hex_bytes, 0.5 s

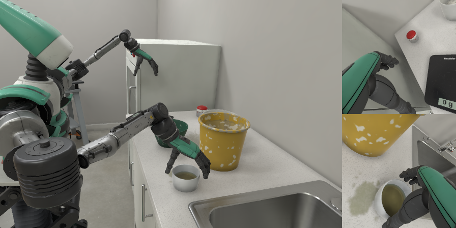R 67 428 654, 0 100 0, 100 0 2, 96, tips 15 -13 123, 21 107 124, 4 106 125, -12 105 122, -28 103 103. L -129 237 1288, 0 100 0, -96 0 -27, 96, tips 15 12 123, 21 -106 124, 4 -106 125, -13 -107 122, -28 -104 102. Camera 478, 1 34 94, 100 -4 0

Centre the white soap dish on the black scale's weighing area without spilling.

8007F683180080080010D8027CC7F77FF7D28007F47C080180179A7FD80C7E5809800800800800800800000800800800800800800800800800800800800800800800
